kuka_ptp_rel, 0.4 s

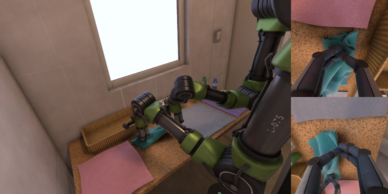R joints -44 -2 118 -38 -99 -122, 398 -10 58, 0 0 -100, -90 44 0, 0, tips 0 -4 141, 12 6 144, -12 6 144. L joints -13 1 110 9 -72 167, 515 107 30, 0 0 -100, 90 -44 0, 0, tips 0 0 142, 12 0 145, -12 0 145. Torso joints 595. Base. Camera 171 510 517, 52 -72 -45, -84 -52 -13

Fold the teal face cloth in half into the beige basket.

L: PTP_REL {A1 0.02, A2 -0.14, A3 -0.52, A4 0.05, A5 0.64, A6 -0.13}
